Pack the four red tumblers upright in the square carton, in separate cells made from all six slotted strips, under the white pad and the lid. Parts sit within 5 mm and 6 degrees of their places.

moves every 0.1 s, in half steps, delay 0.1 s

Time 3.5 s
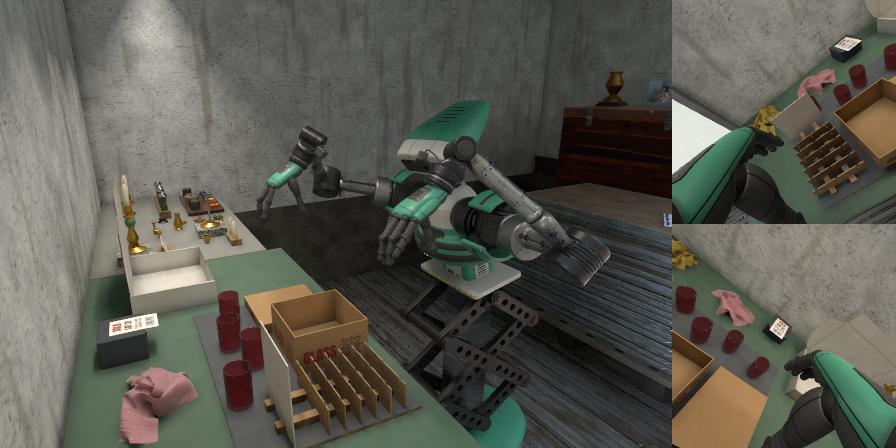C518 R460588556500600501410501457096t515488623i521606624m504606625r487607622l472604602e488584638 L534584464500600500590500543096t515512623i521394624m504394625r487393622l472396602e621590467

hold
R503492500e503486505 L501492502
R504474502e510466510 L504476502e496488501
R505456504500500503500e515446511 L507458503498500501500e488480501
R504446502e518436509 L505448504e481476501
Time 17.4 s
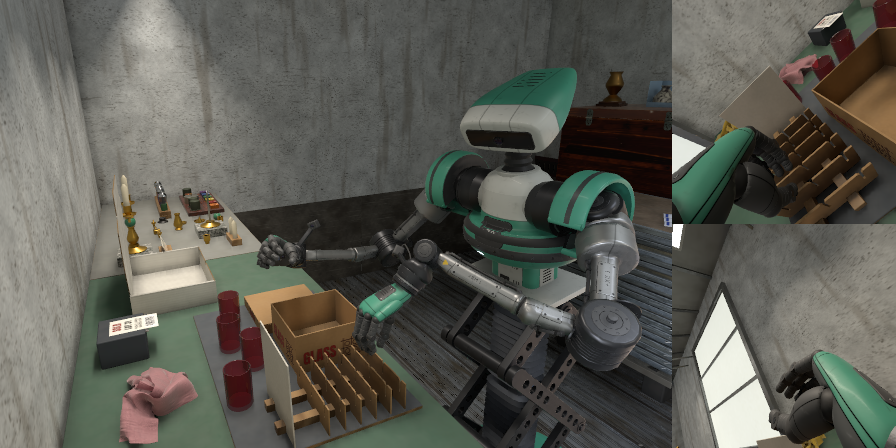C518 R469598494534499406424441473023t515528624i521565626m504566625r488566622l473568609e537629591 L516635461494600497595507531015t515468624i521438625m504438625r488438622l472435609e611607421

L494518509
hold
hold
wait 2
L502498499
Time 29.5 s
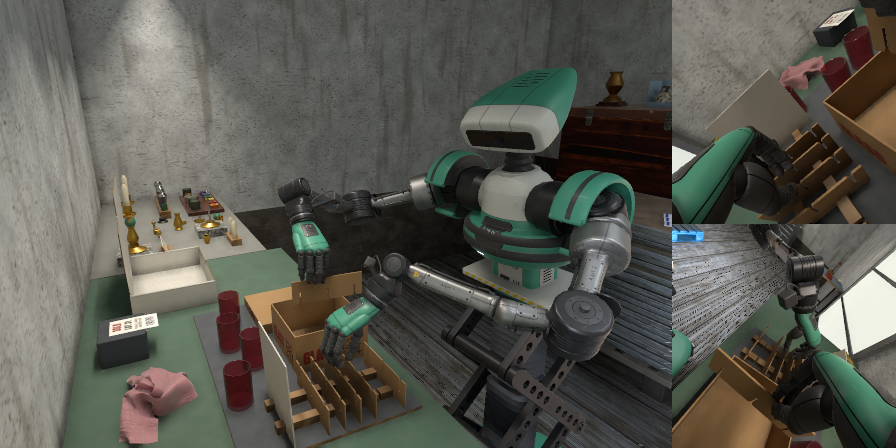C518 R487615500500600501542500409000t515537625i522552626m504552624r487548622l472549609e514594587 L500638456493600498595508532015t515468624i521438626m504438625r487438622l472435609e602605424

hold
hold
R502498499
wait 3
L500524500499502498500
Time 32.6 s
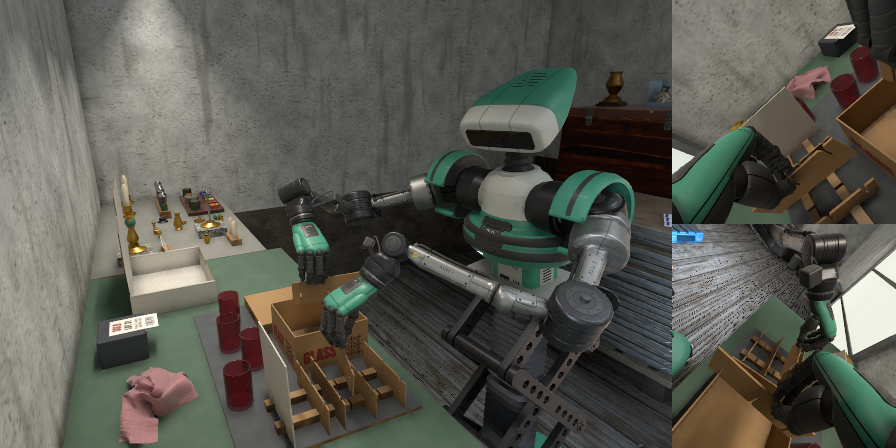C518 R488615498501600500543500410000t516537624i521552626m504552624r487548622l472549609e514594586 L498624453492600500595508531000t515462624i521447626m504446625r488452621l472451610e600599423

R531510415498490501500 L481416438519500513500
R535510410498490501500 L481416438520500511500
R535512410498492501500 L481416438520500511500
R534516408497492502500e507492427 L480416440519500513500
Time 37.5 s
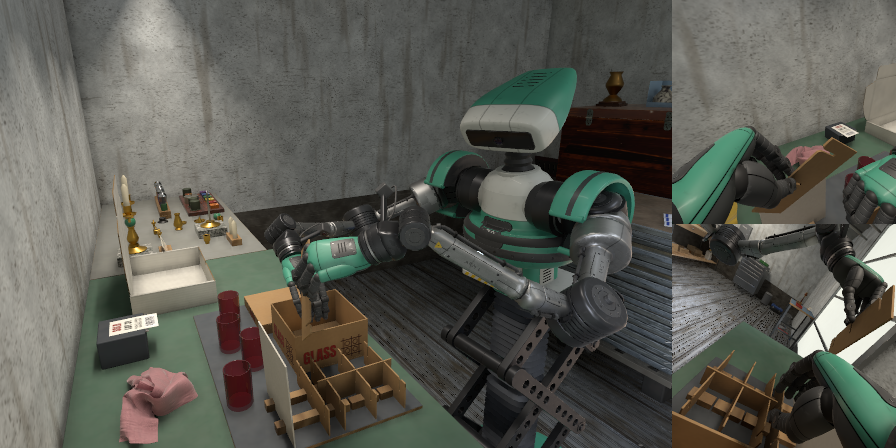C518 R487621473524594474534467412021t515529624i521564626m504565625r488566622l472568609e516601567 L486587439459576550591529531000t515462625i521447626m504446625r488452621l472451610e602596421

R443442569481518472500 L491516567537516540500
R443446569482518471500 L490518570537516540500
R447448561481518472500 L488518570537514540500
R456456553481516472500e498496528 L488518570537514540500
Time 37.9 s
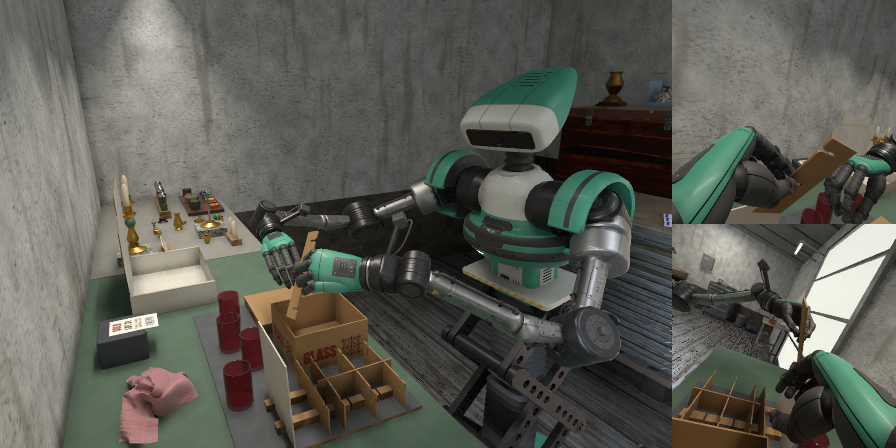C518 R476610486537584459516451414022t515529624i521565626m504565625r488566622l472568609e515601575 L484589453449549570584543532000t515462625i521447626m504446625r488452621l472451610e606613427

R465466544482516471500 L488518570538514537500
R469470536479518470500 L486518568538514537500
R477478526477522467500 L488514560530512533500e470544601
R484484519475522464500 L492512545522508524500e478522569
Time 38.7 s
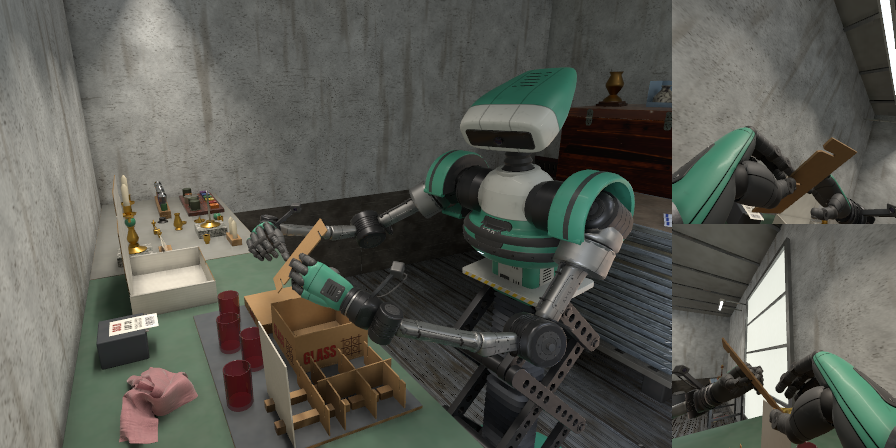C518 R466597497549537421458430442022t515529624i521565626m504565625r488566622l472568609e521612586 L481592473450497587569559542000t515462625i521447626m504446625r488452621l472451610e600631456

R509508489474524459500
R510506490474524462500
R509506491478520469500
R505504494484516477500
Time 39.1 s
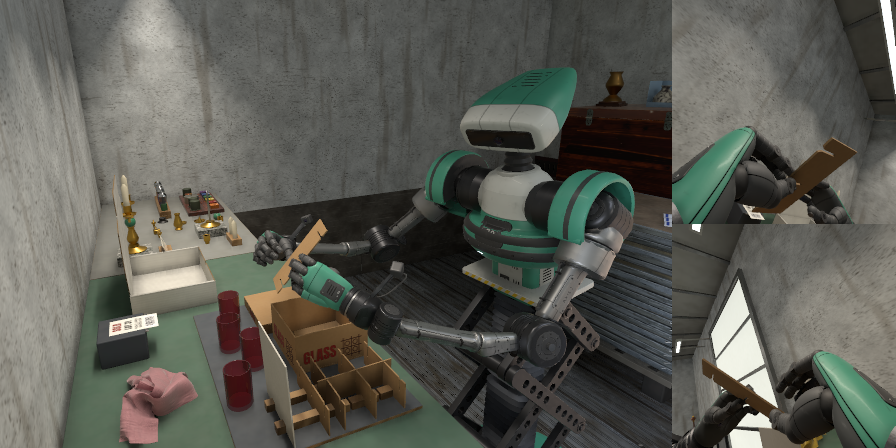C518 R468598494540508409431437465022t515529624i521565626m504566625r488566622l472568609e532625589 L481592473450497587569559541000t515462625i521447626m504446625r488452621l472451610e599631456

hold
R502500499498502497500
hold
Lt502495499i500503499m500503499
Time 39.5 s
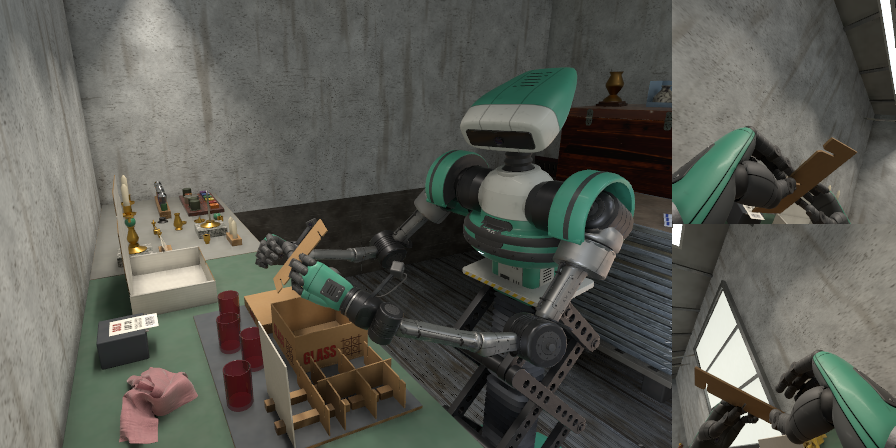C518 R468598493535500406424441472022t515529624i521565626m504565625r488566622l472568609e537629589 L481592473450497587569559541000t515462625i521447626m504446625r488452621l472451610e599631456

R503498498500500503500
R507494485502504510500e496498501
R511490473507508520500
R516488460508510526500
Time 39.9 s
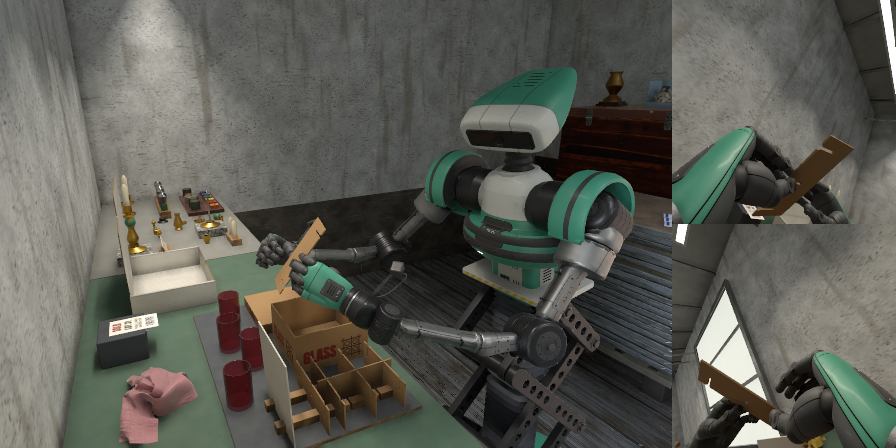C518 R469597491533503406427437472022t515529624i521565626m504565625r488566622l472568609e537629588 L481592473450497587569559541000t516462625i521447626m504447625r488452621l472451610e599631456

R518488453509510528500
R516494460505506518500
R511498473
R505502487
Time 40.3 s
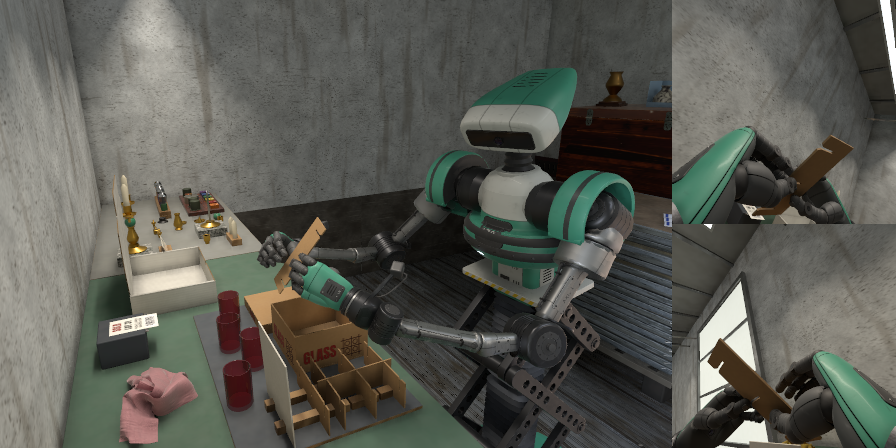C518 R472596482527512405436428473022t515529624i521565626m504565625r488566622l472568609e536629585 L481592473450497587569559541000t516462625i521447626m504447625r488452621l472451610e599631456

R502500496
hold
Rt500505500i500494500m500495500r500494500l500495500
hold
Ri500494500m500495500r500494500l500494500
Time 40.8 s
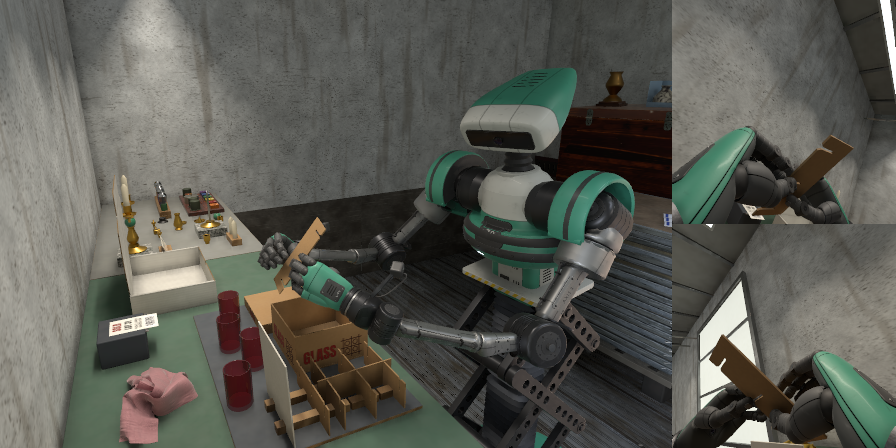C518 R472596481527512405436428473022t515529624i521565626m504565625r488566622l472568609e536629584 L481592473450497587569559541000t516462625i521447626m504447625r488452621l472451610e599631456

Rt500504500i500494500m500495500r500494500l500494500 Lt500494498
Rt500504500i500494500m500495500r500494500l500494500
Rt500504500i500493500m500495500r500494500l501494500
Rt500504500m500495500r500494499l501494500
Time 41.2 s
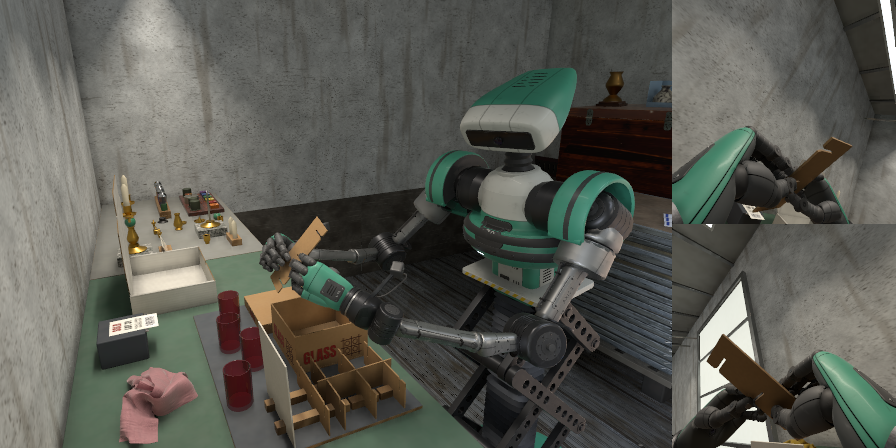C518 R472596481527512405436428473007t515535624i521556626m504558625r488556622l472559609e536629584 L481592473450497587569559541000t516462625i521447626m504447625r488452621l472451610e599631456

Rm500495500
Rt501503499i499496499m500500499r500495500l500494500
Rt501508497i499494498m500500499
Rt501512496i499492497m500500499
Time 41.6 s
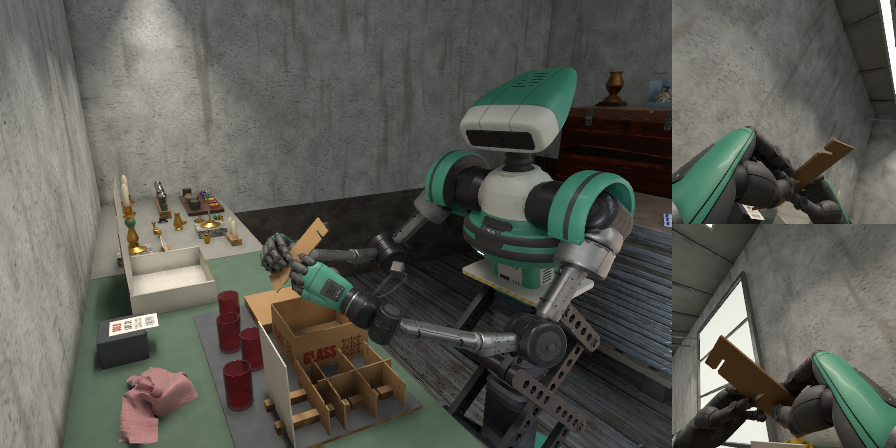C518 R472596481527512405436428473002t515536625i522552626m504552626r488551621l473553609e536629584 L481592473450497587569559541000t516462625i521447626m504447625r488452621l472451610e599631456

hold
Rt501512496m500498499r500497499
Rt501510497m500499500 Lt500497499i500502499m500501499
Rt501508498i499494498 Lt500501500i500501500m500501500
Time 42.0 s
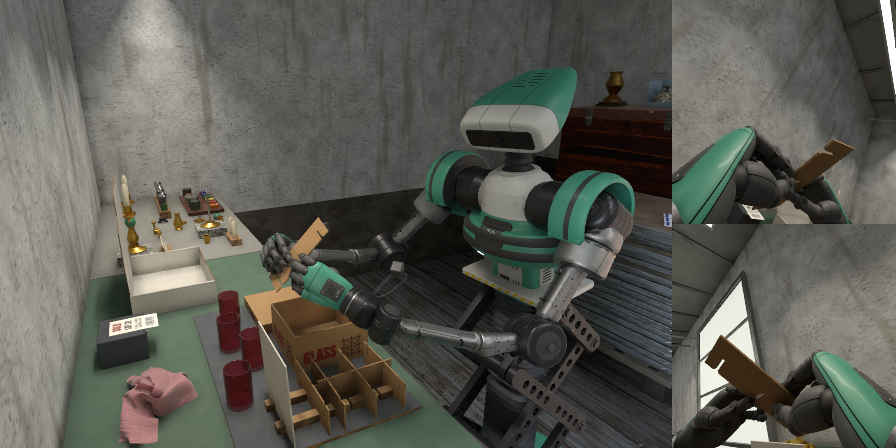C518 R472596481527512405436428473000t515537624i521551626m504552624r487549622l472550610e536629584 L481592473450497587569559541000t516462625i521447626m504447625r488452621l472451610e599631456

Rt501507498i499495498 Li500499500m500499500r500499500l500499500
Rm500501500 Lt500502500i500498500m500498500r500498500l500498500
Rt500506498 Lt500502500i500497500m500497500r500497500l500497500
Ri500496498 Lt500503500i500497500m500497500r500496500l500496500
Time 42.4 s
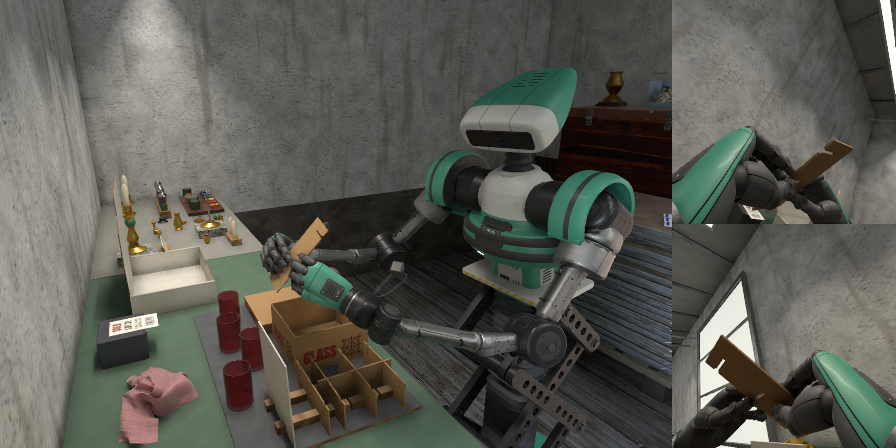C518 R472596481527512405436428473000t515537624i521551626m504552624r487548622l472550610e536629584 L481592473450497587569559541003t515463625i521446626m504446625r488451621l472450610e599631456

Ri500496499 Lt500506500i500492500m500493500r500492500l499489500
Lt500504499i500494499r500492500l500489500
Rt500505499 Lm500496500r500491500l500493500
Ll501495500
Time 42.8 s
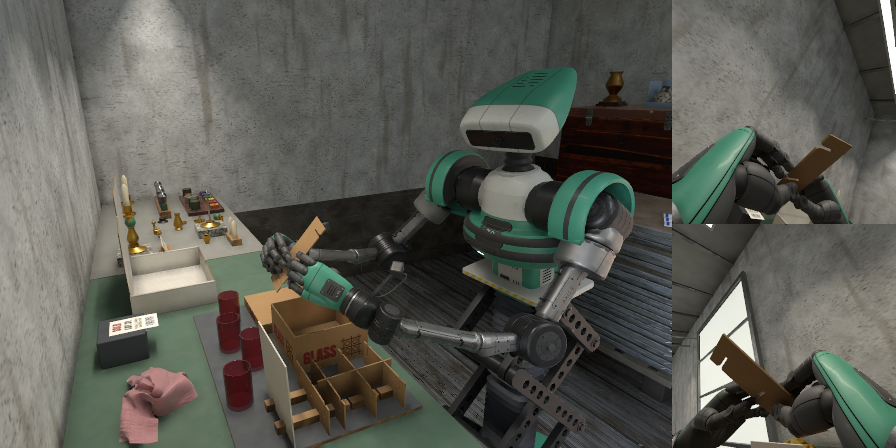C518 R472596481527512405436428473001t515537624i521552626m504553624r487547622l472550610e536629584 L481592473450497587569559541014t515468625i522439626m504439625r488444621l472440610e599631456

R499500506 L506500491
R495498518501500502500 L514500478
R496498525506498505500i500497499 L519506467495500496500e522496465
R500502524512492511500 L518512463488496489500
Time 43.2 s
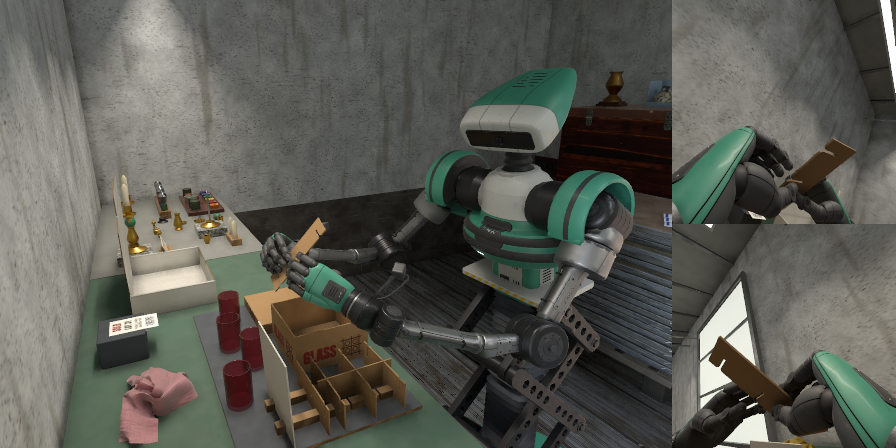C518 R472596483527512405436428473001t515536625i521551626m504553624r487547622l472550610e536629585 L482592471450497587569559541016t515469624i522438625m504438625r488438621l473436610e600631455

R507506520521486520500 L514520464476492480500t500499500
R511510516528480527500 L509530467468490471500
R513510515532478529500e461450525 L505532469464488469500
R514512512532478529500e463452521 L502532472464488469500
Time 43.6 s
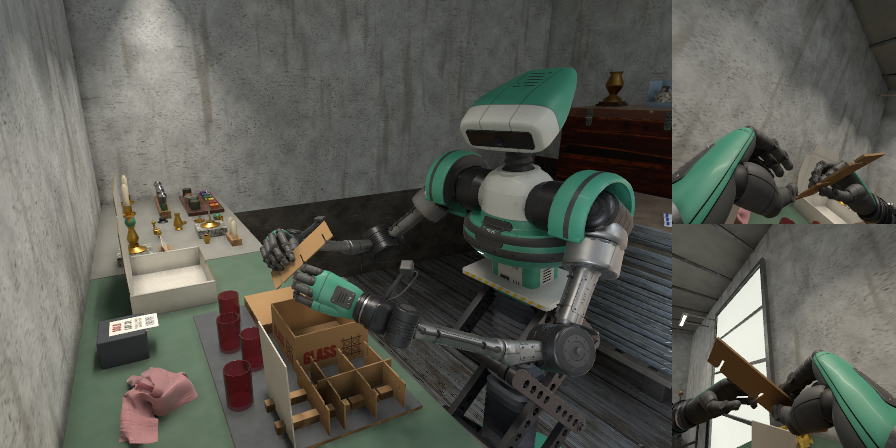C518 R473598487532526409447426460001t515536625i521551626m504553624r487547622l472549610e531624590 L484597465448514584574557537015t515468624i522438625m504438625r488438621l473435610e607627441

R514510512529480528500 L502532474464488469500
R512512511528480527500 L503534476465488468500
R514510510527480525500 L502536474463488467500
R516510509527480525500 L502540474460486464500
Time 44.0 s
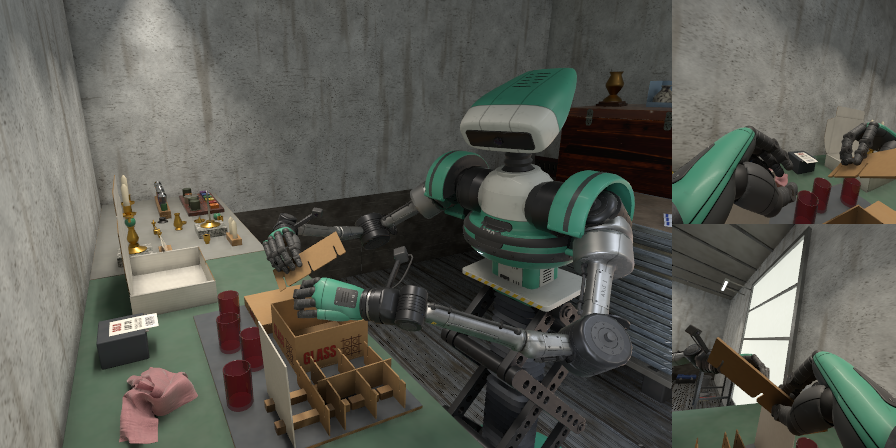C518 R476602491537556426473430434001t515536625i521551626m504553624r487547622l472549610e524614593 L485606458449551569584546528015t515468624i522438625m504438625r488438621l473435610e612615426

R516510509527482525500 L502542474460486464500
R514510510528482527500 L500542476462486466500
R516512509528480527500 L500540478464488469500
R517512507529480524500 L499540481466490472500
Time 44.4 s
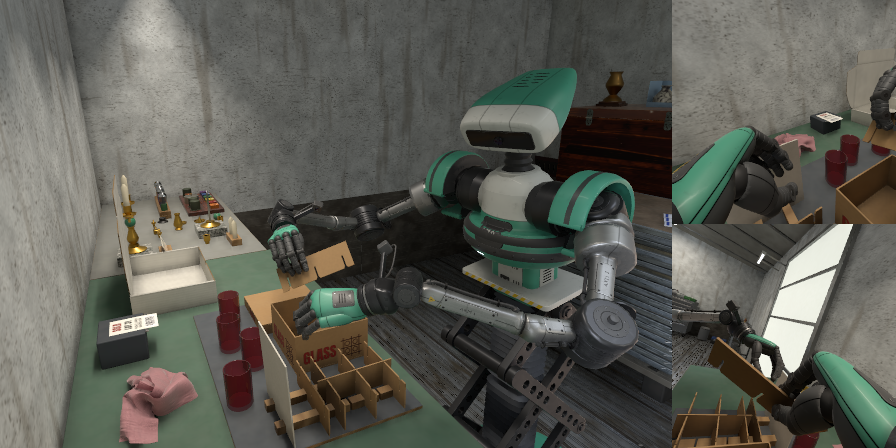C518 R479606494534576445496443418001t515536625i521551626m504553624r487547622l472549610e520608592 L485617452460580545591531526015t515468624i522438625m504438625r488438621l473435610e609607422

R517512507529482524500 L499540484469490473500
R517512507528482527500 L500540486473490475500
R517514507528480527500 L502544489471490476500
R518514509527480525500 L501552487470490475500
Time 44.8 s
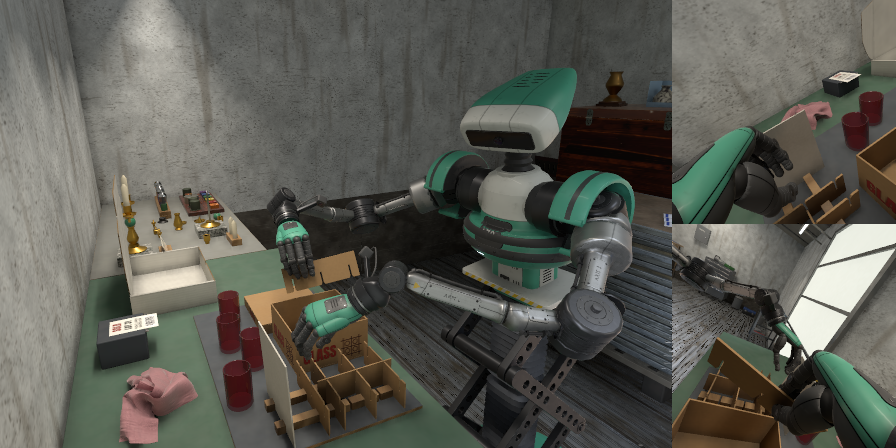C518 R482609496524591467517463409001t515536625i521551626m504553624r487547622l472549610e517602590 L486626447475594522594519527015t515468624i522438625m504438625r488438621l473435610e603603423

R518514509527480525500e490472492 L499550488471492476500e465484517
R517514507527482525500 L500542490476494480500
R515512507526484523500 L501526494484494487500
R515512504520486518500 L502514499493496493500
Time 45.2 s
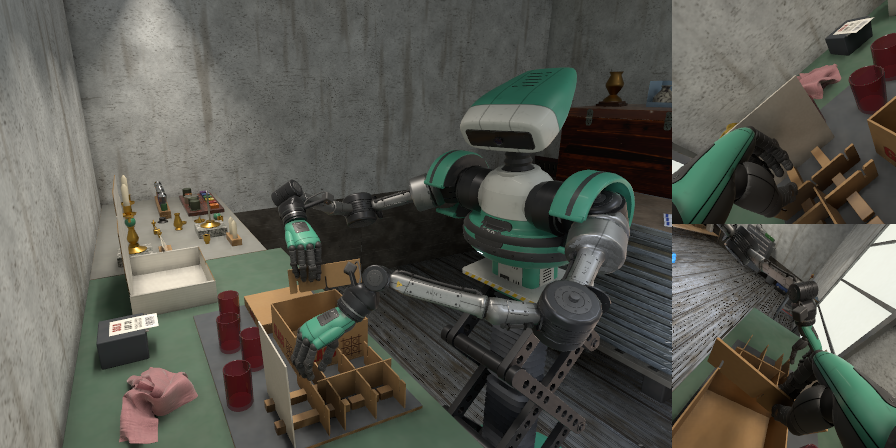C518 R485613499509599490535487407001t515536625i521551626m504553624r487547622l472549610e515596588 L486637444490600501595509530015t515468624i522438625m504438625r488438621l473435610e597600426

R509506503512490511500
R504502502506496505500
hold
hold
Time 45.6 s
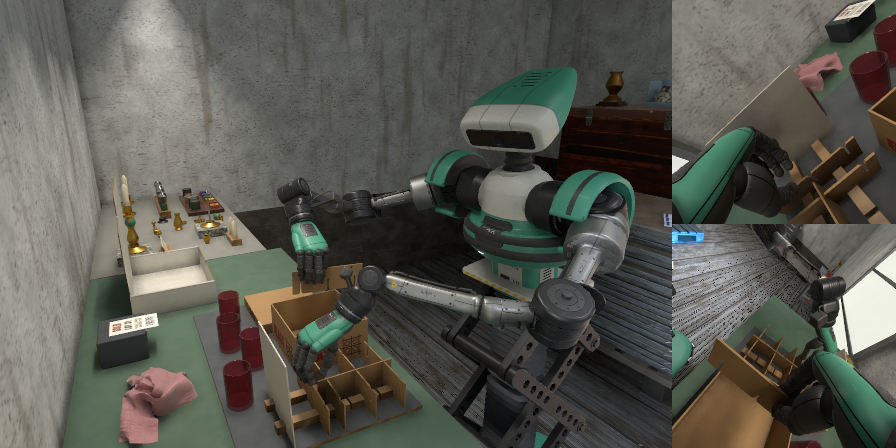C518 R487615500501600500543500410001t515536625i521551626m504553624r487547622l472549610e514594587 L487639443493600498595507531015t515468624i522438625m504438625r488438621l473435610e595600427

L500522500
L500544500
L500548500
L500538500
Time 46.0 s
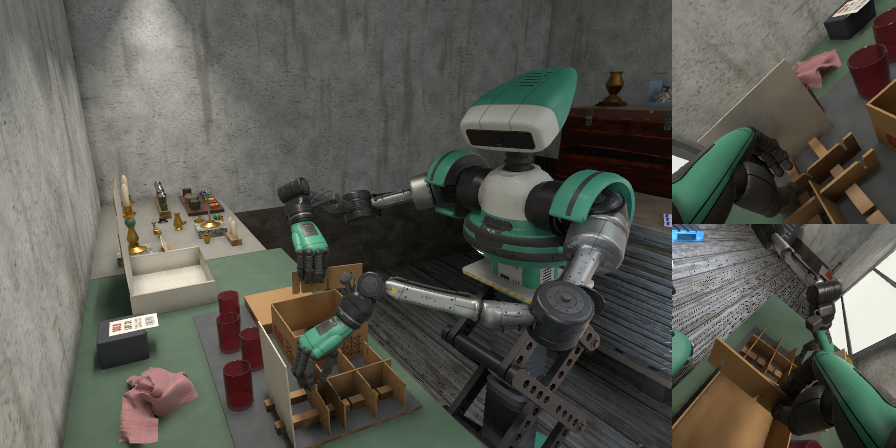C518 R487615500500600501542500409001t515536625i521551626m504553624r487547622l472549610e514594587 L486644443493600498595507531015t515468624i522438625m504438625r488438621l473435610e595602428

L501520502
hold
hold
L502500499t500499500i499502500m500503500r500502500l500504500
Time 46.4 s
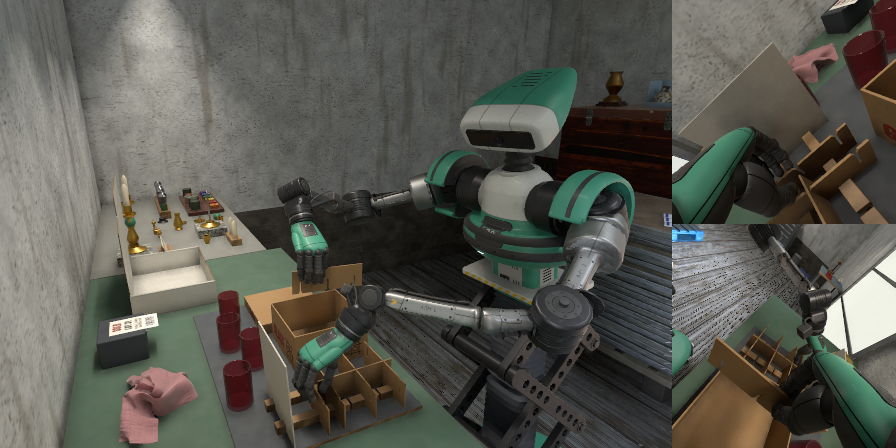C518 R487615500500600501542500409001t515536625i521551626m504553624r487547622l472549610e514594587 L486649443493600498595507531015t515468624i522438625m504438625r488438621l473435610e596604429

Lt500497500i499505500m500505500r500504500l500506500
Lm500505500l500506500
Lt500497500i500505500m500505500r500504500l500506499
Lt499497500i500505500m500505500r500504500l500506499
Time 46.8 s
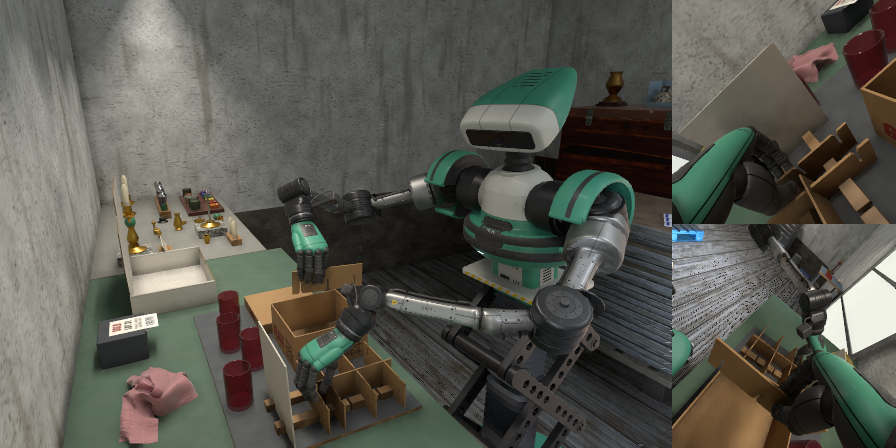C518 R487615500500600501542500409001t515536625i521551626m504553624r487547622l472549610e514594587 L487649443493600498595507531009t516466624i521442625m504442625r488441621l472441610e596604429

Lt499497500i500505500m500505500r500504500l500505500
Lt500497501i500505500m500504500r500504500
Lt500497501i500501500r500504500
Lt500499500i500503499r500504500l500501500
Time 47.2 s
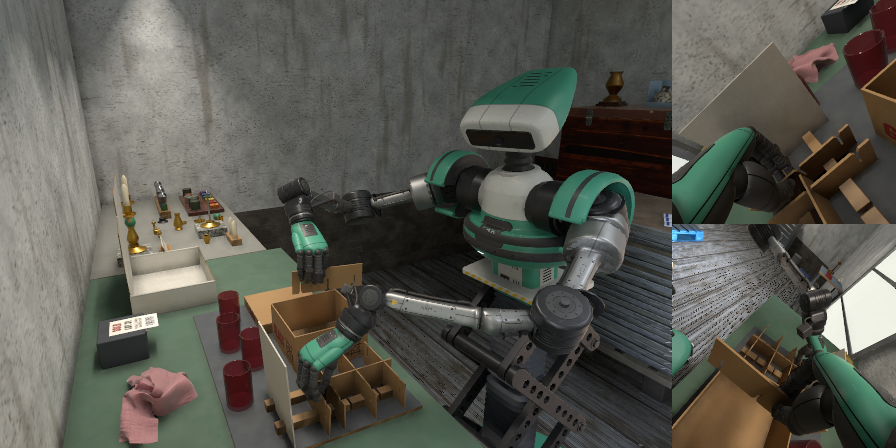C518 R487615500500600501542500409001t515536625i521551626m504553624r487547622l472549610e514594587 L486649443493600498595507531001t515463624i521446626m504447626r488446621l472447609e596604429

Lt500496498i500504498m500502499r500506500l500504500
L500498500
L500488500r500502500
R503500498 L501472502
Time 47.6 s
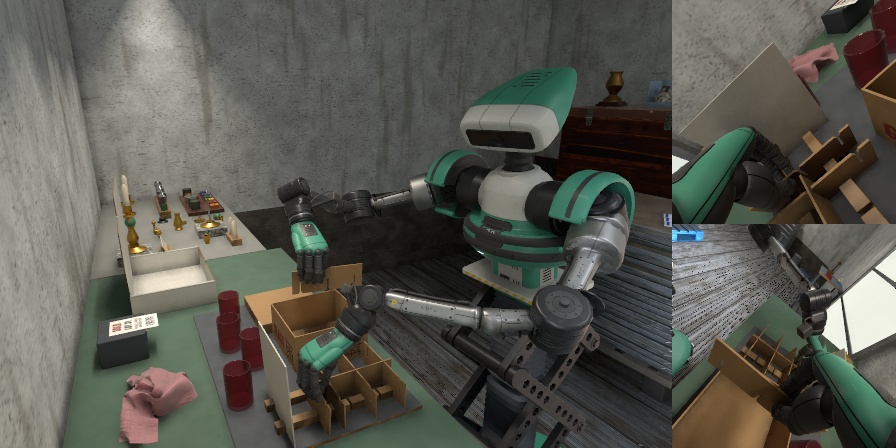C518 R487615500500600501542500409001t515536625i521551626m504553624r487547622l472549610e514594587 L486649443493600498595507531000t515462624i521447626m504448626r488451622l472450610e596604429

R507504483499498498500 L501446502
R511510463497494500500 L502426499
R515518441494492499500 L501406494501500502500e494460485
R519524426493490497500 L502396489504500502500
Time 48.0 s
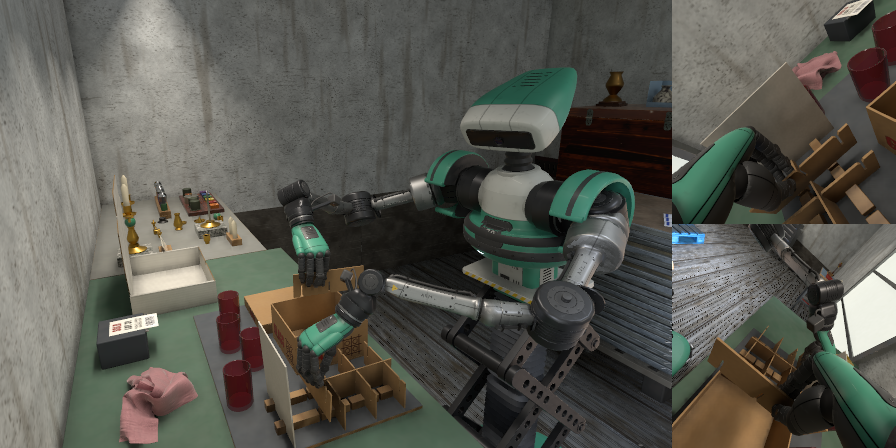C518 R488616496501600500544499410001t515536625i521551626m504553624r487547622l472549610e513595584 L486638443493600498595507531000t515463624i521447625m504449625r488451622l472451609e595601428

R522528419495490496500 L504392478512500506500
R520532420496492498500 L506394467520502511500
R517544434497494500500 L507396458524500513500
R515550448496496501500 L508396455525500514500
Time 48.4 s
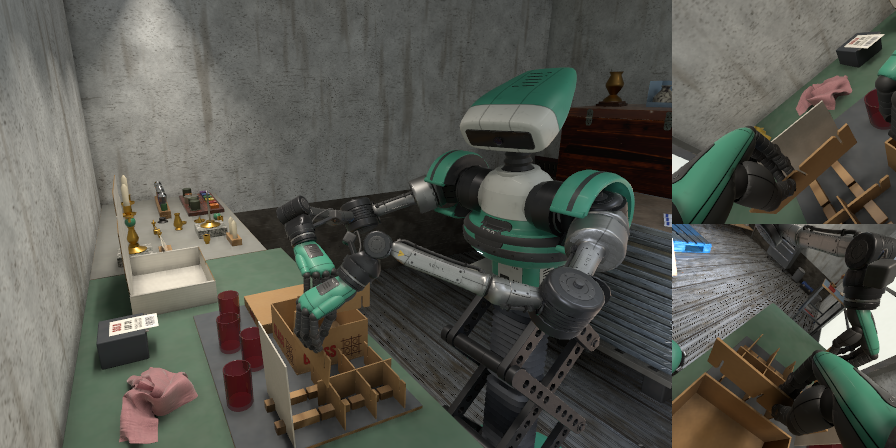C518 R492622480504600496550495414001t515536625i521551626m504553624r487547622l472549610e514597570 L487616439488599506595509531000t515463624i521447625m504449625r488451622l472451609e596593424

R509550464 L508396455523500516500
R507540475 L507400458522500514500e511470485
R504522488 L508416465518500512500e506472488
L504438475514500510500e504480495
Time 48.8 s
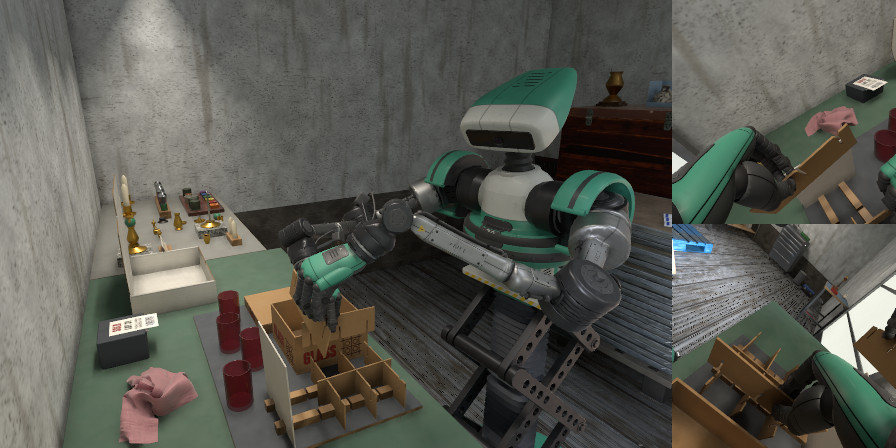C518 R494632471504600495552493415001t515536625i521551626m504553624r487547622l472549610e516601563 L488594430478595523593513533000t515463624i521447625m504449625r488451622l472451609e599587420

R500500500 L502466486509500506500
hold
hold
hold
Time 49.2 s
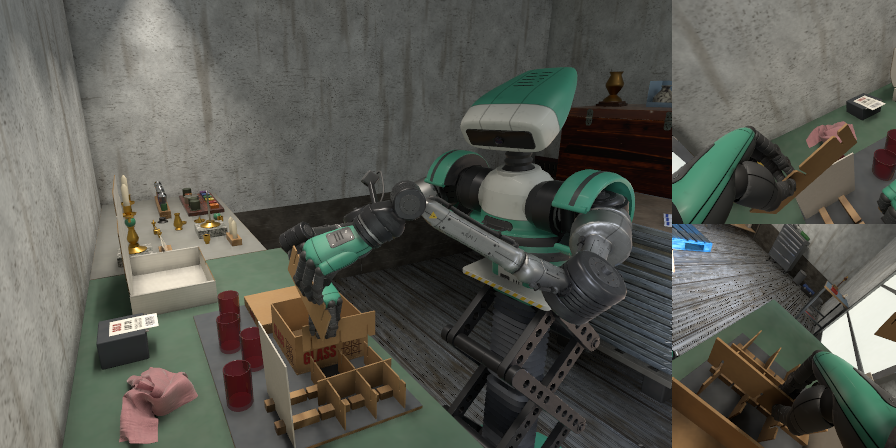C518 R494633470503600494552493415001t515536625i521551626m504553624r487547622l472549610e517601563 L488585427474592530593515534000t515463624i521447625m504449625r488451622l472451609e599585419

hold
hold
R504504499501498502500
R506514498504496502500
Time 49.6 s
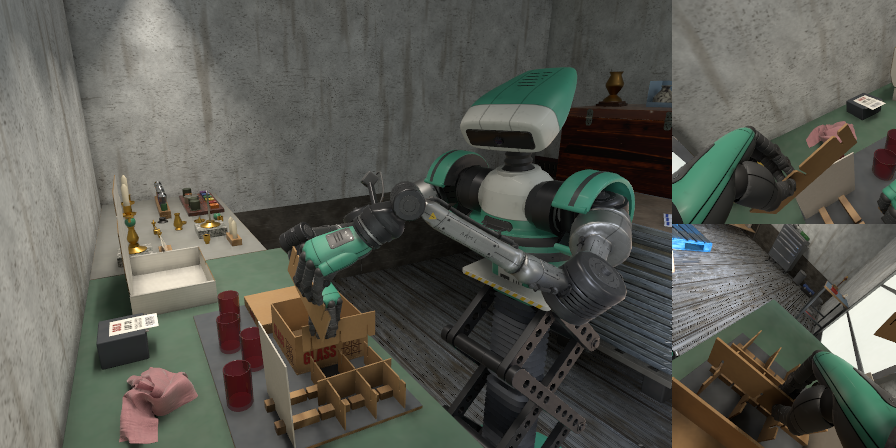C518 R494633470503600494552493415001t515536625i521551626m504553624r487547622l472549610e516601563 L488585427474592530593515534000t515463624i521447625m504449625r488451622l472451609e599585419

R507526495505496504500
R505534497503496505500
R503542498
R500544500
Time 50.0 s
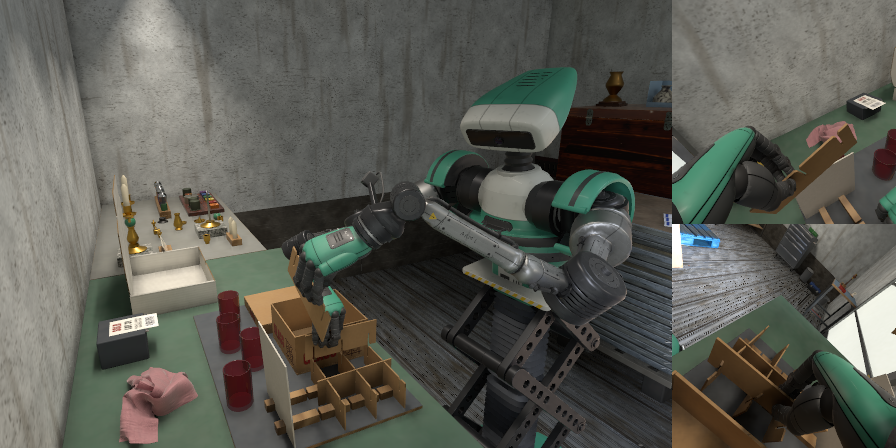C518 R495638470501600497554497416001t515536625i521551626m504553624r487547622l472549610e517602562 L488586427474592530593515534000t515463624i521447625m504449625r488451622l472451609e599585419

R500538500
R500530500e501504502
R500524500
R500522500502500499500
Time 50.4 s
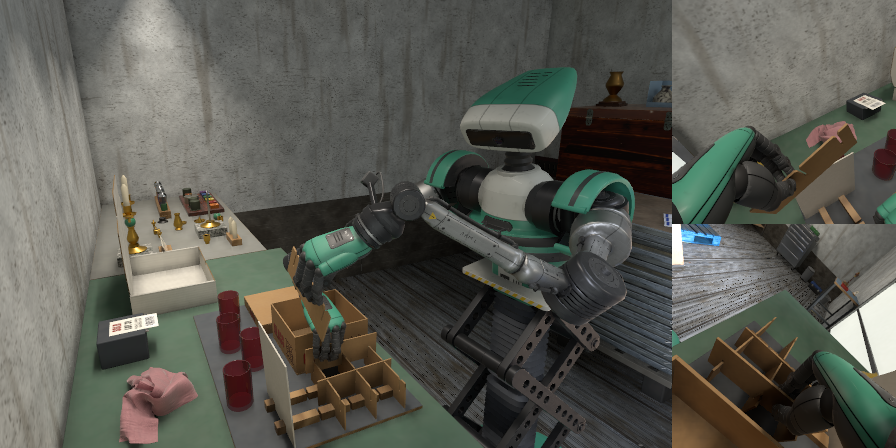C518 R495647469501600497554497416001t515536625i521551626m504553624r487547622l472549610e518604561 L488586427474592530593515534000t515463624i521447625m504449625r488451622l472451609e599585419

R500524500502500496500
R497528500504500495500
R500530500504500495500
R500538503t499505498
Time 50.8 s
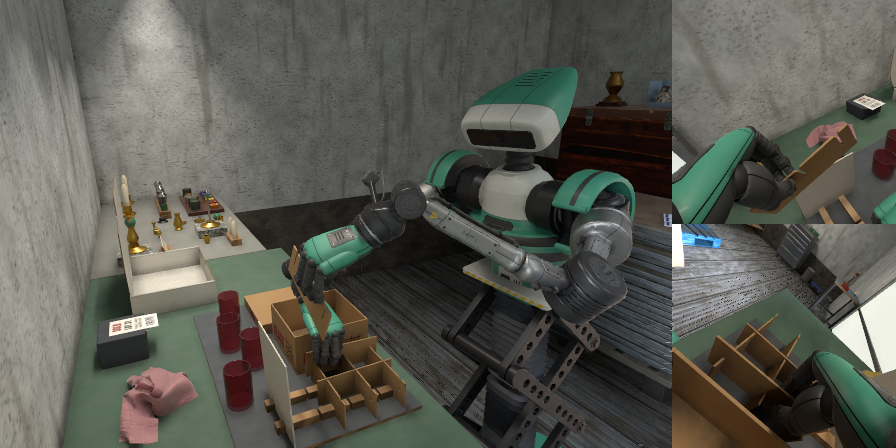C518 R495650469502600497555497416001t515535625i521550625m504553624r487547622l473549609e519605560 L489585427474592530593515534000t515463624i521447625m504449625r488451622l472451609e599585419

R498538504t500502499i500501500
Rt500501500r500501500
Rt499500500i500503501m500502500r500502500
Rt499500500i500505502m500503500r500503500l500503501
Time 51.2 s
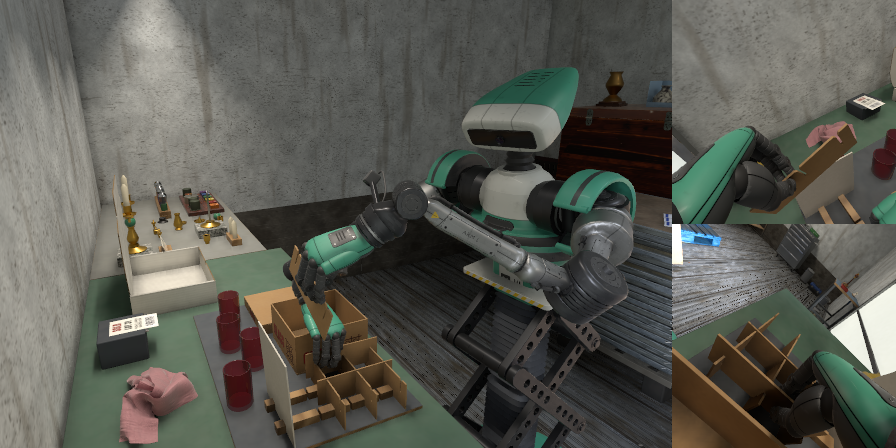C518 R495650468501600496555496417003t516532625i521549625m504553624r488547621l474545607e519605559 L489585427474592530593515534000t515463624i521447625m504449625r488451622l472451609e599585419

Rt499499499i500508502m500504500r500504500l499507502
Rt499497499i500511501m500506500r500508500l498514503 Li500502500m501500500r500502499
Ri500511501m500505501r500508500l498519503
Rt500499500i500509500r500508500l497521503
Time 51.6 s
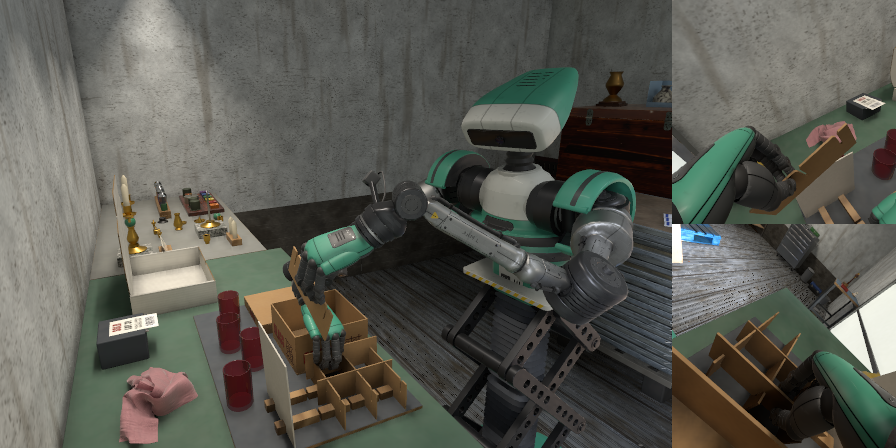C518 R495651468501600496555496416013t515530625i521557627m504558624r488553621l475547606e519605559 L489585427474592530593515534000t515463624i521447626m504449626r487452622l472451609e599585419

Rt500502500i500502499r500507500l498521503
Rt500503500l499521503
Rt500503500l500519503
Rl500517502
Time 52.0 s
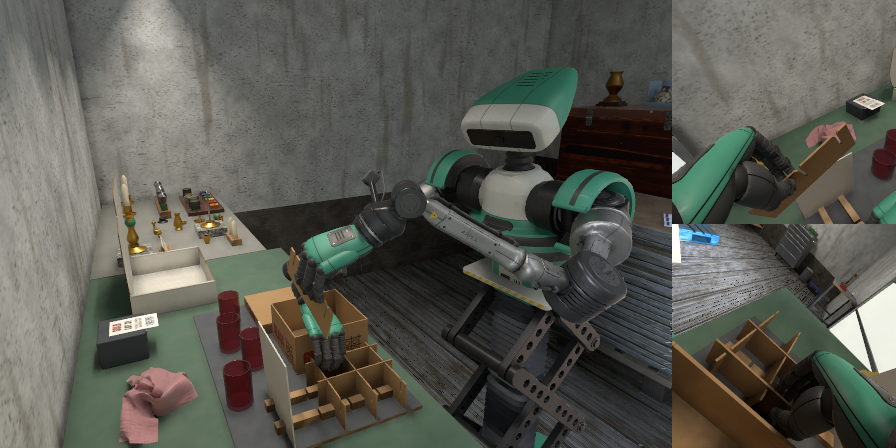C518 R494651469501600495554496416014t515531625i521561626m504560625r488561621l474561606e519606560 L489585427474592529593515534000t515463624i521447626m505448626r487452621l472451609e599585419

Rl499514502
R502532506l497513502
Rl497507502
Rl498502502
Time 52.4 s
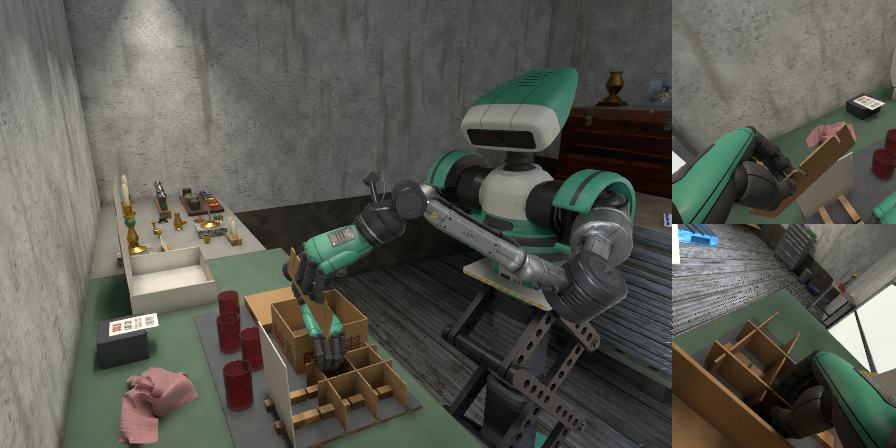C518 R495651469501600494554495416013t515533625i521561626m504560625r488562621l474573608e519606560 L489585427474592529593515534000t515463624i521447626m505448626r487452621l472451609e599585419

R502528503
R501508504l499500502
R497480507510500493500l499500502 L494504499i499504498m500501499
R484446516502506486500l499498502 L495506513509504509500
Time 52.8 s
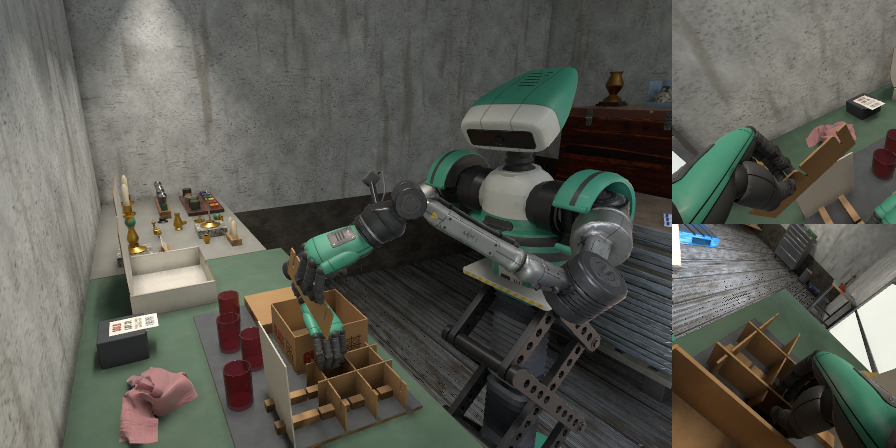C518 R495650469502600495554495416013t515533625i521561626m504560625r488562621l472573609e519606561 L489585427474592529593515534000t515463624i521447626m505448626r487452621l472451609e599585419

R472414529492512479500l500493500 L496506532517508517500
R463408545484516474500l501492499 L495510549527510528500i500502500
R457412554481518472500t500498500i500502500m500502500r500502500l501496499 L493512563532512536500
R452416558480520468500t500495500i500505500m500505500r500504500l501501499 L493518566536514538500
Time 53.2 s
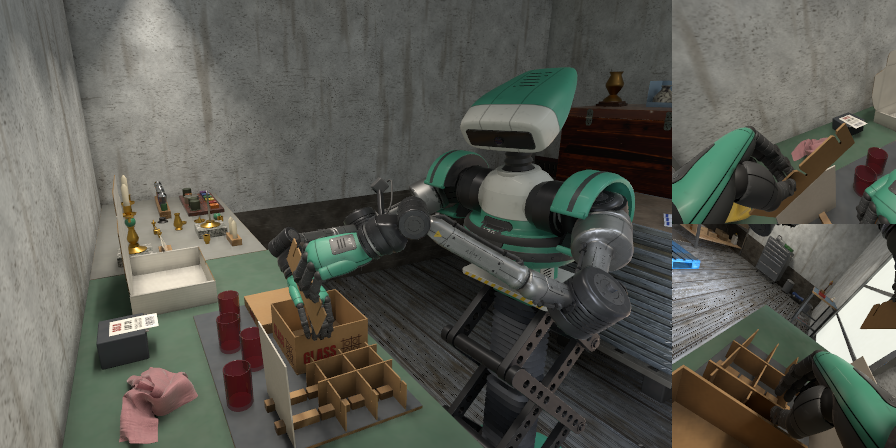C518 R489633476517598487544481412013t515533625i521561626m504560625r488562621l472566610e517603565 L487587435463582544592524532000t515463624i521447626m504449625r487452621l472451609e602591419

R450416554480520468500t500496500e490486541 L491518567536516538500
R450418554478522469500e491486540 L489518568537516540500
R453420555478522469500e495490535 L490518570537516540500
R457424554478520469500 L489518571539514539500
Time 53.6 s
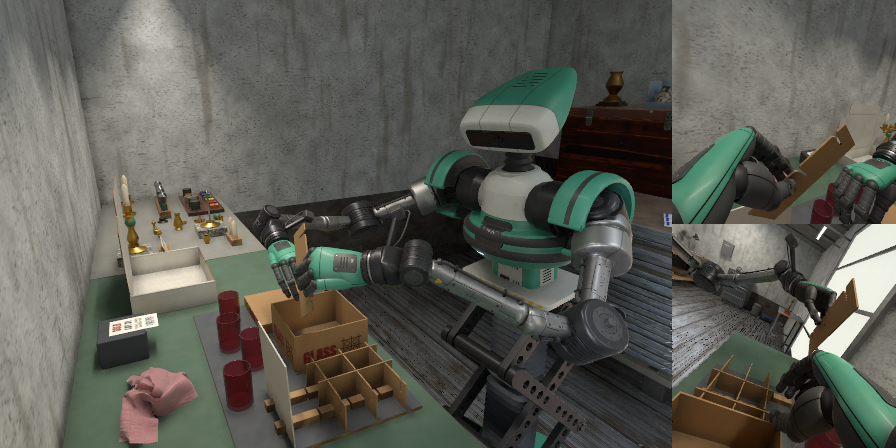C518 R479615487535588468523459412022t515529625i521566626m504565625r488566621l473568609e515600574 L485589451450553568586541531000t515463624i521447626m504449625r487452621l472451609e606607423

R461432549479518470500 L489520571538514537500t500495498i500504498
R466440538479520470500 L486520571536514538500
R472450529478522469500 L486520568536514538500
R478462525476522466500 L490518558532512532500
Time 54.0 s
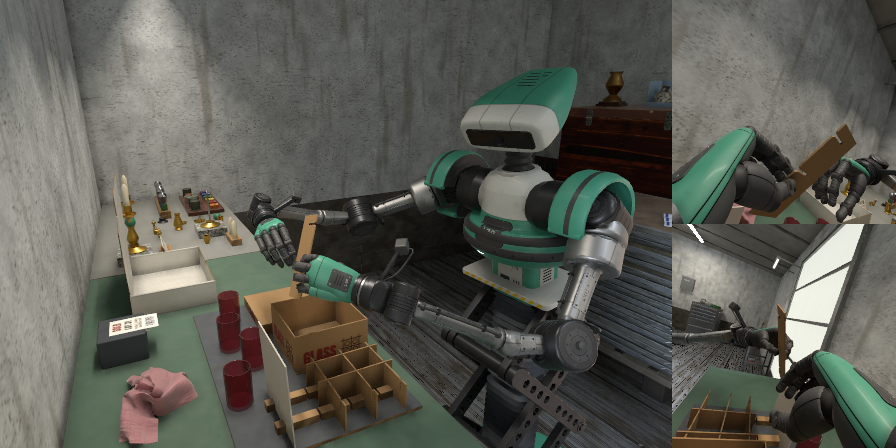C518 R471600496546572449499442418022t515529625i521566626m504565625r488566621l473568609e515600580 L482591466448517583576554536000t515463624i521447626m504449625r487452621l472451609e604624439

R485472518475524464500 L493512546524508524500
R492482510474526462500 L496506525512504514500
R500490503470526460500e535556536 L499502508503502505500
R504500495470528460500
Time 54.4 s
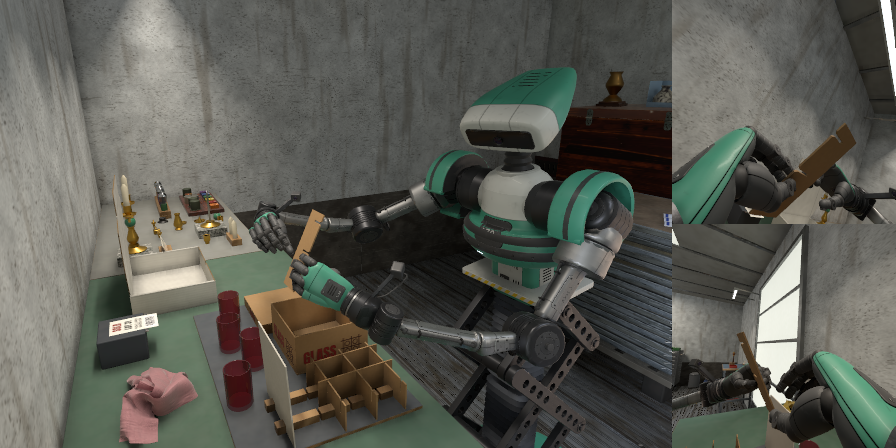C518 R469593498551547428468432434022t515529625i521566626m504565625r488566621l473568609e519607586 L481592474451497587569559541000t515463624i521447625m504449625r487452621l472451609e600632458

R508506490471528459500
R509508489473526461500
R511508488472524463500
R509506489475522468500
